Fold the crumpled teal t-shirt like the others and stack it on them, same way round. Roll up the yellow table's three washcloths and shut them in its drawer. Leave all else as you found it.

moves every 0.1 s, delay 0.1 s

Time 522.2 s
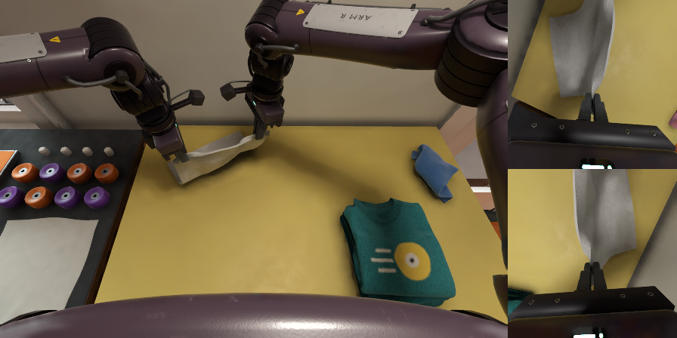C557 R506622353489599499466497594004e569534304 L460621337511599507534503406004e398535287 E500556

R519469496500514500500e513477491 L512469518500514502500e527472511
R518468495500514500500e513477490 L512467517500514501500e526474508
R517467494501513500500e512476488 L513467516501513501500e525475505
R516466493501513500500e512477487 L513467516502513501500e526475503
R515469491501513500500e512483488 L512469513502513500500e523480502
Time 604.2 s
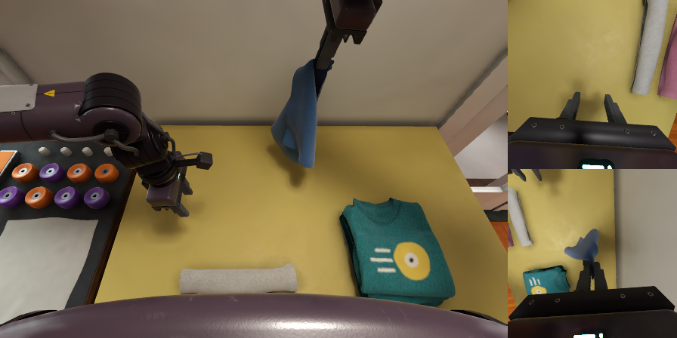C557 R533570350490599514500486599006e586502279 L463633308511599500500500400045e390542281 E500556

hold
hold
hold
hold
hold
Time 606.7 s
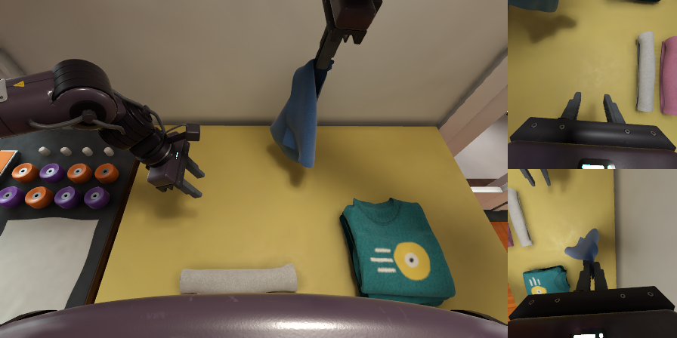C557 R533570350490599514500486599006e586502279 L471626317541591500500500400042e384546274 E500556

L515487515500500484497
L517490516500500484500
L519492516500500484500
L520493515500500485500
L520492515501500485500
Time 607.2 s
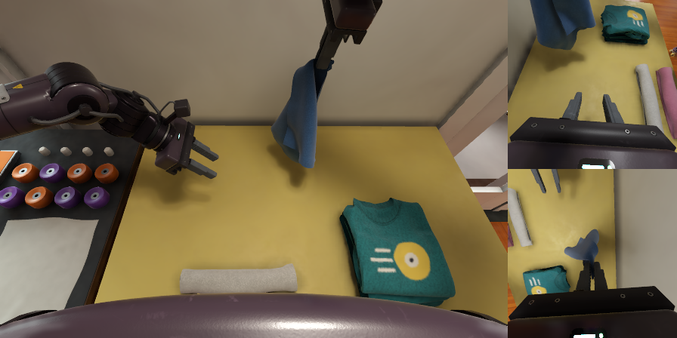C557 R533570350490599514500486599006e586502279 L481620328569572499500499400039e383552273 E500556

L520492516501500484500e505509507
R501499498 L520492516500499484497e506509509
L520492515500499485500
L518493514500500486500
L511495508500500491500
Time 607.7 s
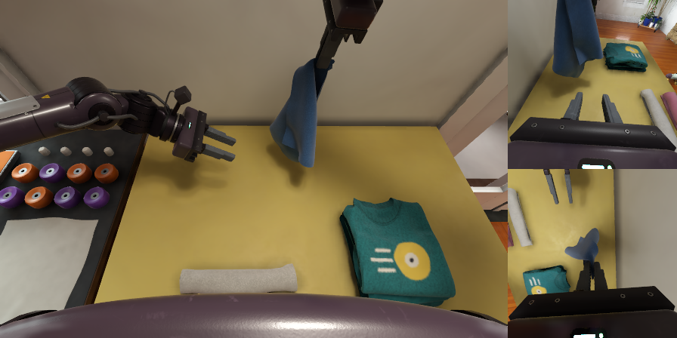C557 R533570350490599514500486599006e586501279 L492616337587550500500500400036e386557277 E500556

L504498502
hold
hold
hold
hold
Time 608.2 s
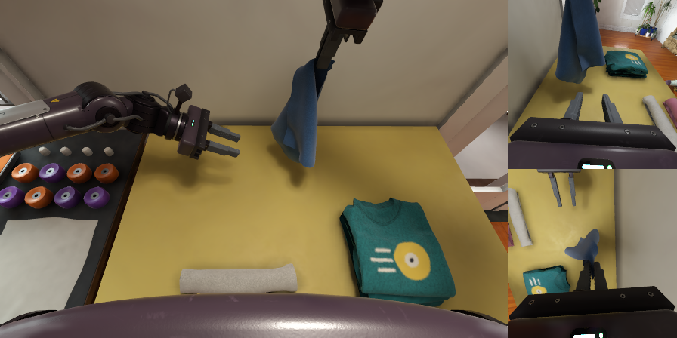C557 R533570350490599514500486599006e586501279 L493616337588547500500500400036e386558277 E500556

hold
hold
L501498499
hold
hold
L501499498
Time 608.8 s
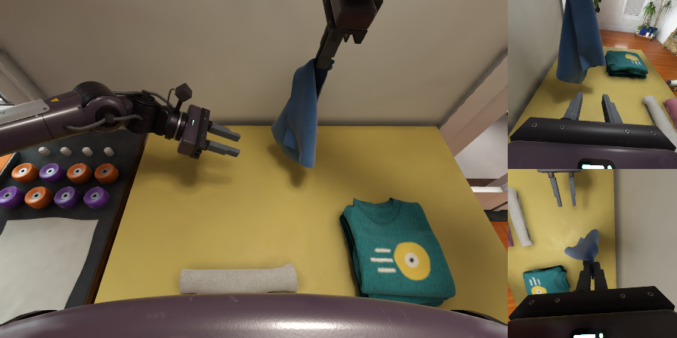C557 R533570350490599514500486599006e586501279 L493616337588547500500500400036e386558277 E500556

hold
hold
hold
hold
L514500505500504494500
L527500512499508488500
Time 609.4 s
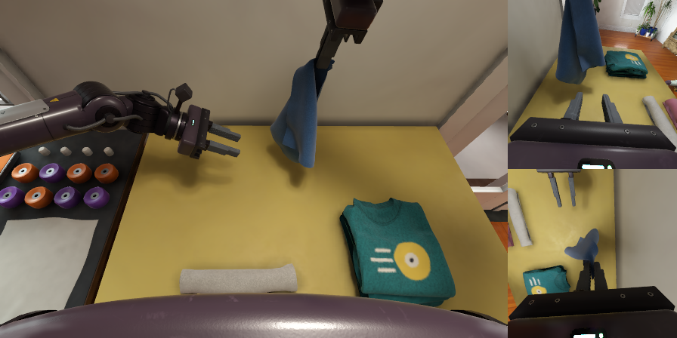C557 R533570350490599514500486599006e586502280 L495615339590544498498500400036e388559279 E500556

L532500514498510486500
L532499514499510486497
L531499513499510486500
L528499512499509487500
L517498506500505492500
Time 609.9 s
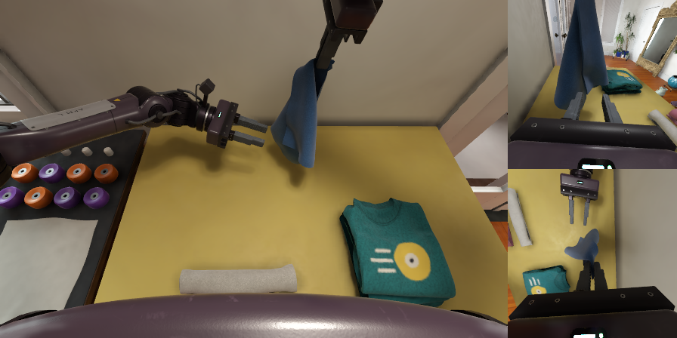C557 R533570350490599514500486599006e586501279 L512616346596519478478500402033e406570293 E500556

L506499501
hold
hold
hold
hold
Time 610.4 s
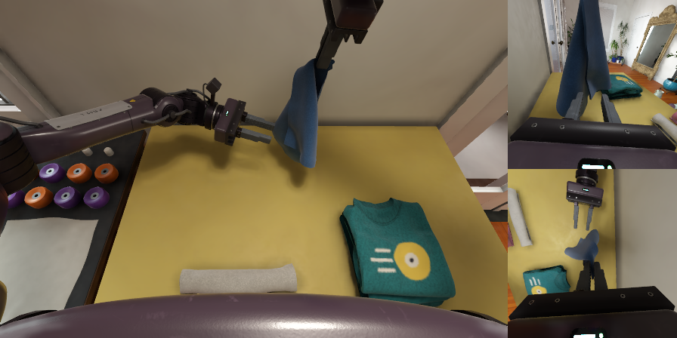C557 R533570350490599514500486599006e586501279 L513616347596517477477501403033e408571294 E500556

hold
hold
hold
L499499499
hold
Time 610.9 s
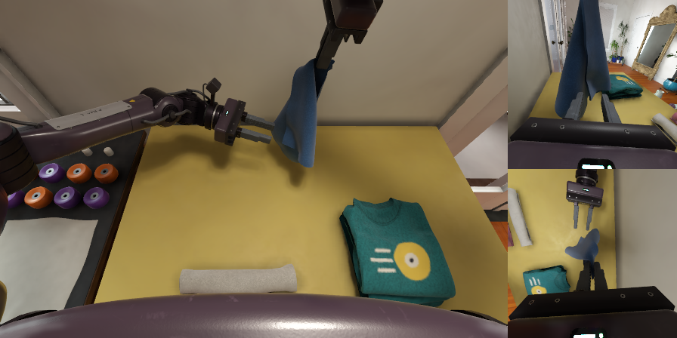C557 R533570350490599514500486599006e586501279 L513616347596517478477500403033e408571294 E500556

hold
hold
hold
hold
hold
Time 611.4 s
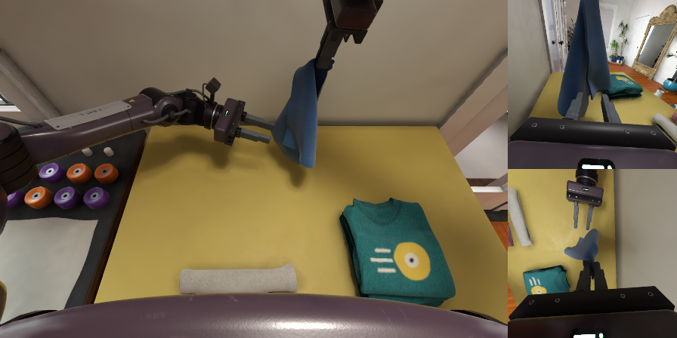C557 R533570350490599514500486599006e586501279 L513616347596517478477500403033e408571294 E500556

hold
hold
hold
hold
hold
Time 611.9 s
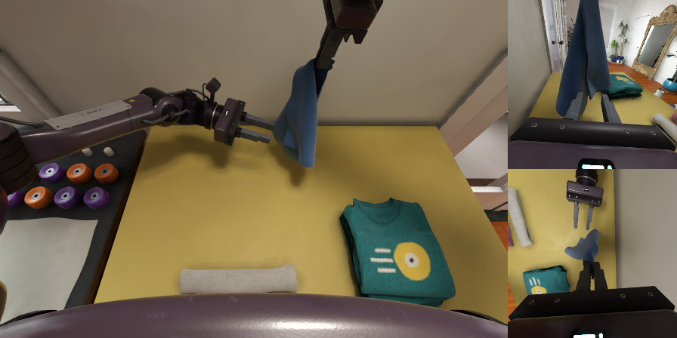C557 R533570350490599514500486599006e586501279 L513616347596517478477500403033e408571294 E500556

hold
hold
hold
hold
hold
L506500499500500500497
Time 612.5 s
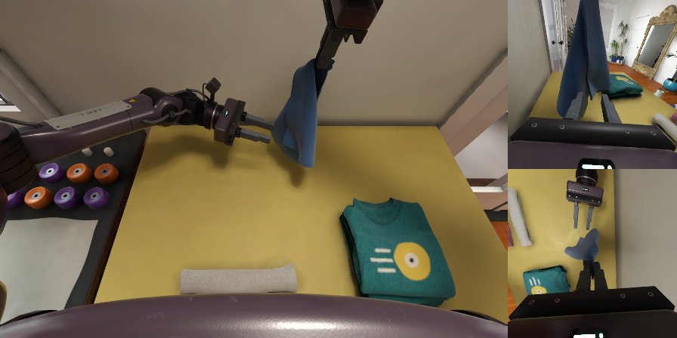C557 R533570350490599514500486599006e586501279 L513616347596517478477500403033e408571294 E500556

L511501499500500500495
L514502499
L514501498
L514501497
L514501496
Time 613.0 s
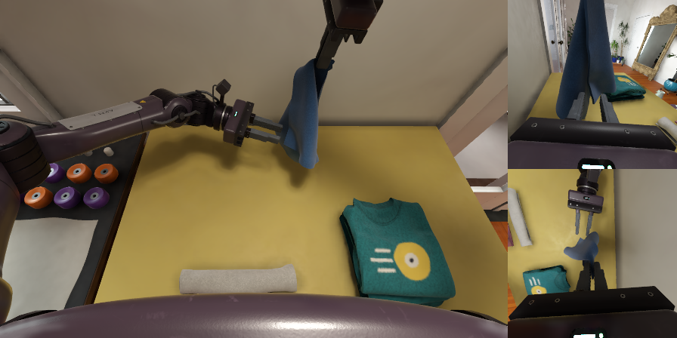C557 R533570350490599514500486599006e586501279 L520617347596517477477500403028e412573296 E500556

L514501495
L512500495
L508500496
L502500498499499500497
L500499498499500500497
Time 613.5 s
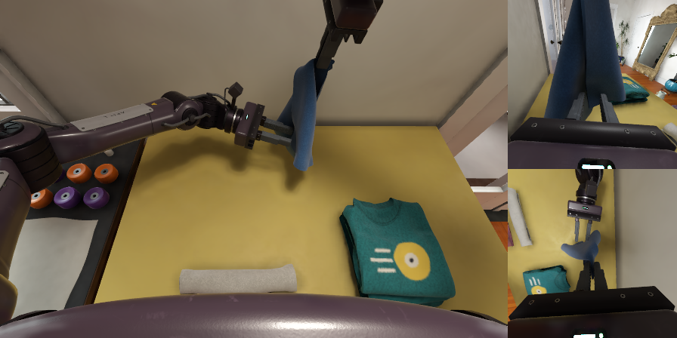C557 R533570350490599514500486599006e586501279 L525617346596517478477500403028e415574297 E500556

L499499499500500500500
L500499499501500500472
hold
hold
hold
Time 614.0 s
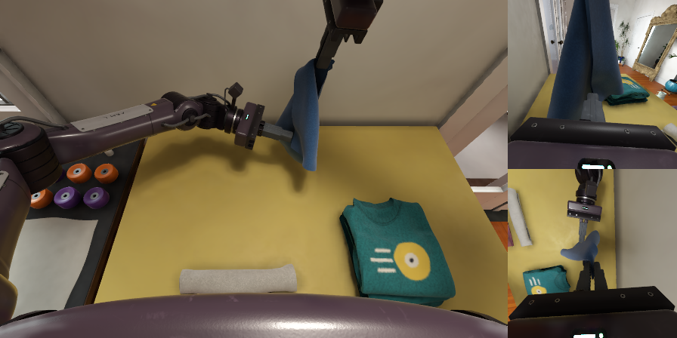C557 R533570350490599514500486599006e586501279 L525617346596517478478500403000e414574296 E500556

hold
hold
hold
hold
hold
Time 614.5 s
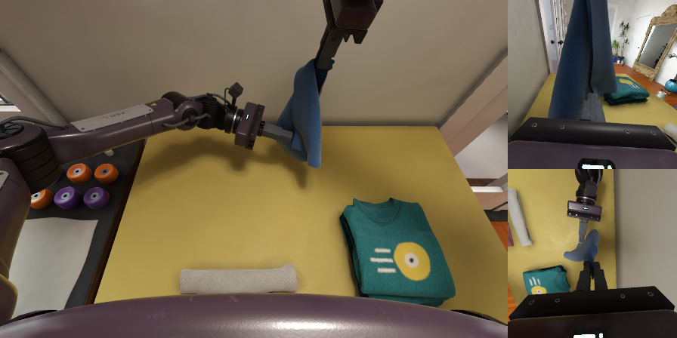C557 R533570350490599514500486599006e586501279 L525617345596517478477500403000e414574296 E500556

hold
hold
hold
hold
hold
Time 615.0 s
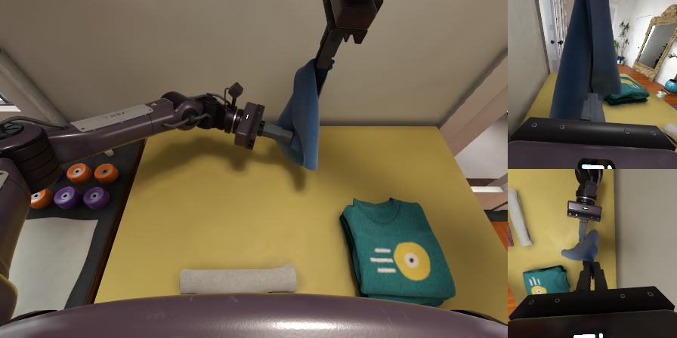C557 R533570350490599514500486599006e586501279 L525617345596517478477500403000e415574296 E500556

hold
hold
hold
hold
hold
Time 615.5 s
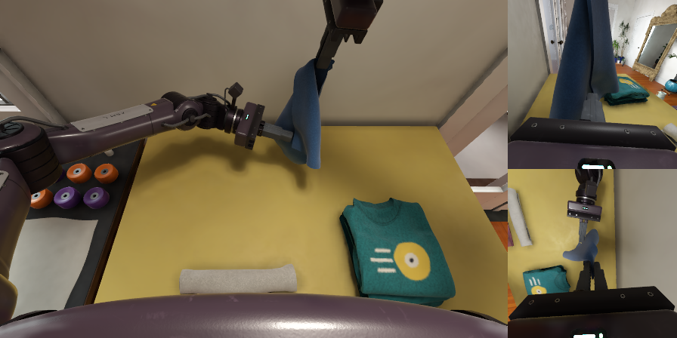C557 R533570350490599514500486599006e586501279 L525617345596517478478500403000e414574296 E500556

hold
hold
hold
hold
hold
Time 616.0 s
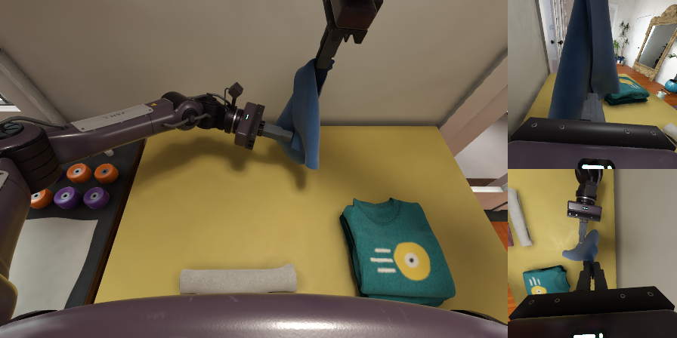C557 R533570350490599514500486599006e586501279 L525617345596517478478500403000e414574296 E500556

hold
hold
hold
hold
hold
hold
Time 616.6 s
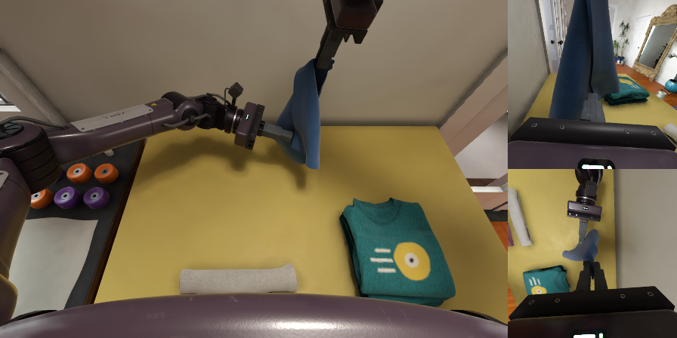C557 R533570350490599514500486599006e586501279 L525617345596517478478500403000e414574296 E500556

hold
L497499499
L494499500
L493498500
L494498500
L494499500
L494499500500500501500
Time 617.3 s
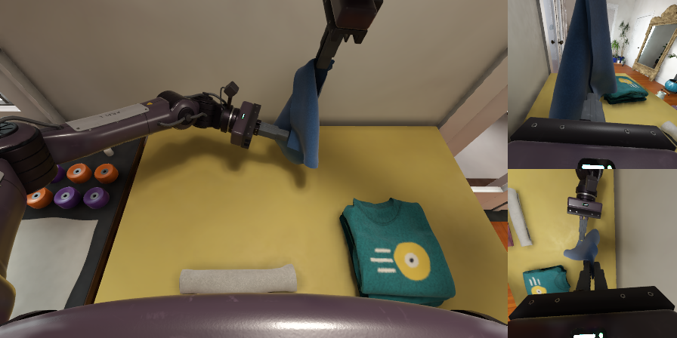C557 R533570350490599514500486599006e586501279 L522617346596517478477500403000e413574296 E500556

L494499500
L494498500
L493499501
L493499500500500500517
L494499500
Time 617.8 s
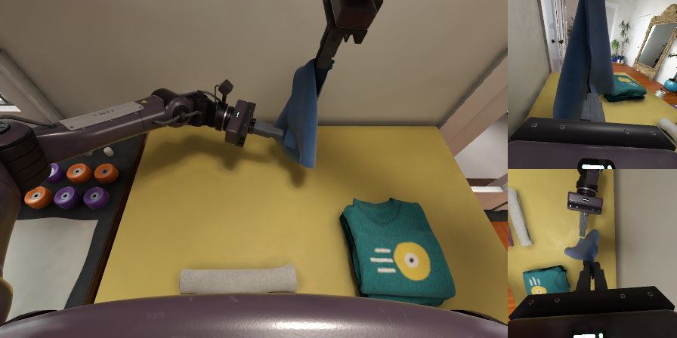C557 R533570350490599514500486599006e586501279 L519617347596518478478500403000e412573295 E500556

L494498500500500500534
L494499500
L494499500
L496499500
hold
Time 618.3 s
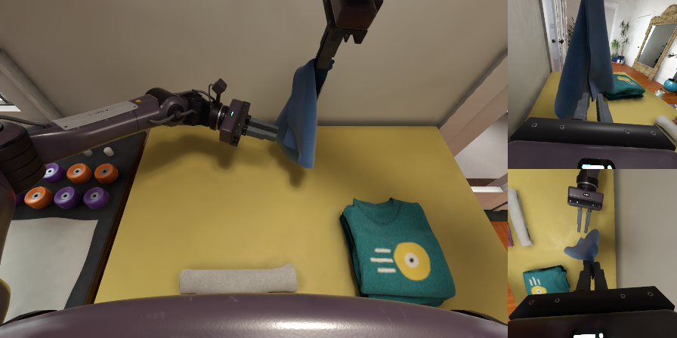C557 R533570350490599514500486599006e586501279 L515617348596518478478500402029e410572295 E500556

hold
hold
hold
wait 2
L507500496
L514501494
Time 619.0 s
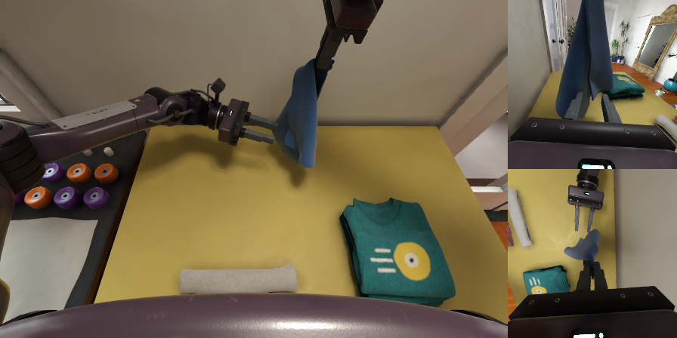C557 R533570350490599514500486599006e586501279 L516617348596518478478500402034e410572295 E500556

L517501493
L516500493501500499500
L516500493e509501504
L514501494500500500500
L509500496
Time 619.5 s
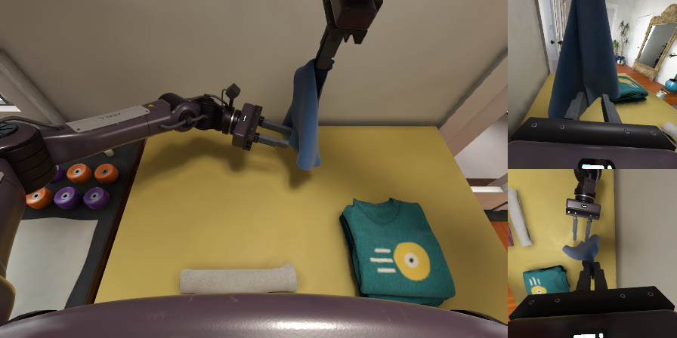C557 R533570350490599514500486599006e586502279 L524618345596517478477500403034e413574296 E500556

hold
hold
hold
hold
hold
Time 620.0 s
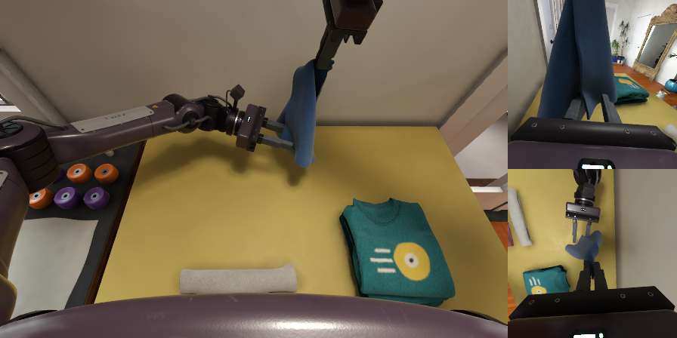C557 R533570350490599514500486599006e586502279 L526618344596517478477500403034e414574296 E500556

hold
hold
hold
hold
hold
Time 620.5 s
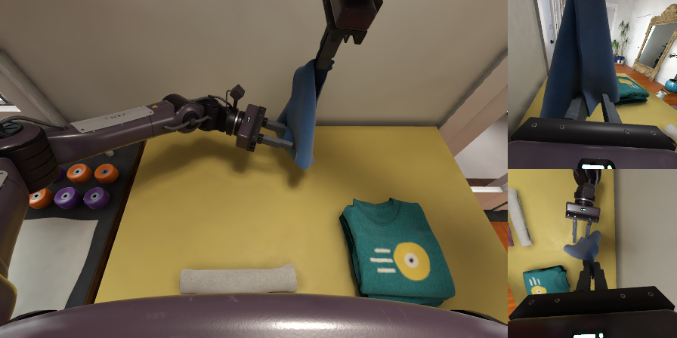C557 R533570350490599514500486599006e586502279 L526618344596517478477500403034e414574296 E500556

hold
hold
hold
hold
hold
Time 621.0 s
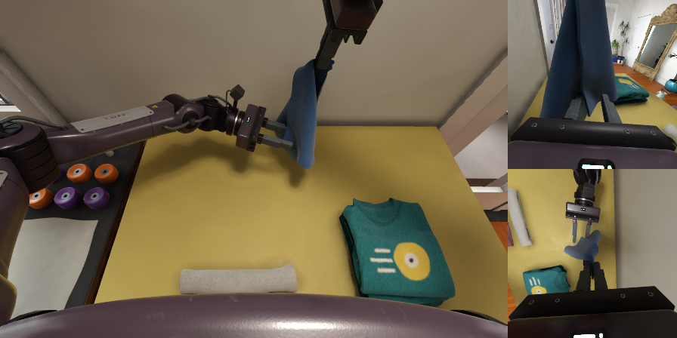C557 R533570350490599514500486599006e586502279 L526618344596517478477500403034e414574296 E500556

hold
hold
hold
hold
hold
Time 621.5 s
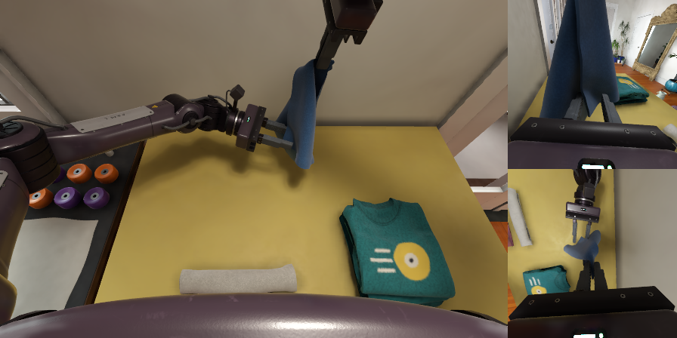C557 R533570350490599514500486599006e586502279 L526618344596517478477500403034e414574296 E500556

hold
hold
hold
hold
hold
L500499498500500500466
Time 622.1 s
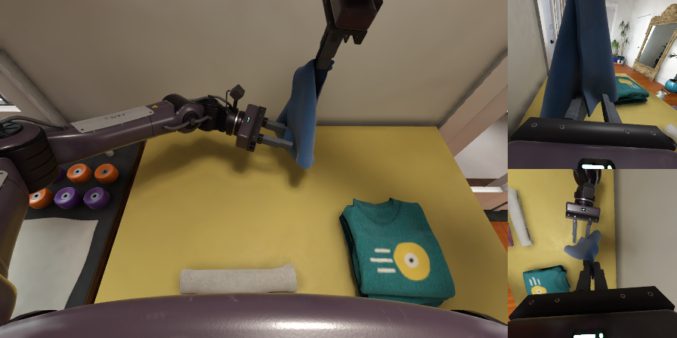C557 R533570350490599514500486599006e586502279 L526618344596517478477500403034e414574296 E500556

hold
hold
hold
hold
hold
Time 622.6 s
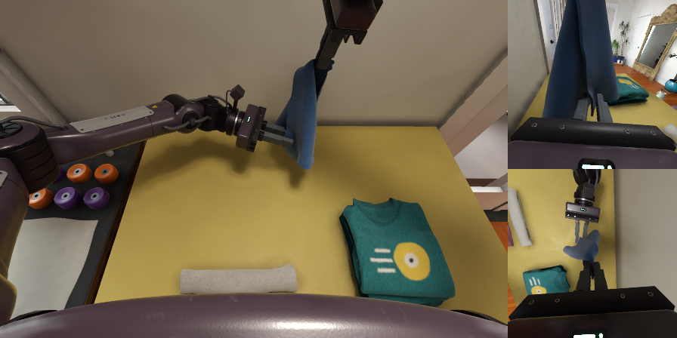C557 R533570350490599514500486599006e586502279 L526618344596517478477500403007e414574296 E500556

hold
hold
hold
hold
hold
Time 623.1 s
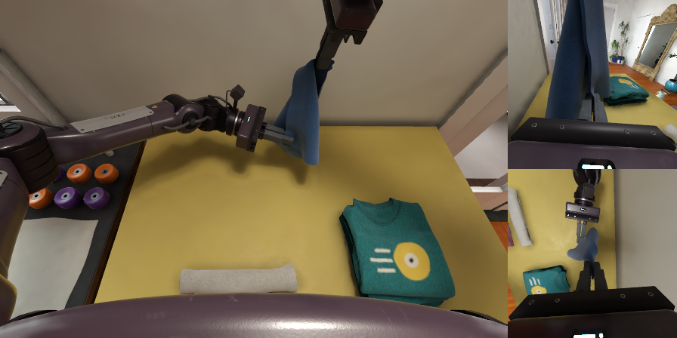C557 R533570350490599514500486599006e586502279 L526618344596517478477500403003e414574296 E500556

hold
hold
hold
hold
hold
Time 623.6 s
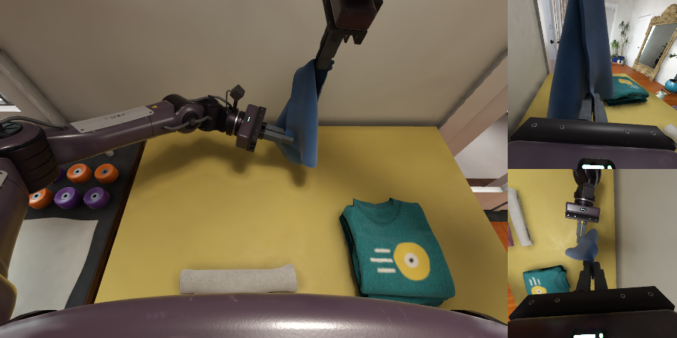C557 R533570350490599514500486599006e586502279 L526618344596517478477500403003e414574296 E500556

hold
hold
hold
hold
hold
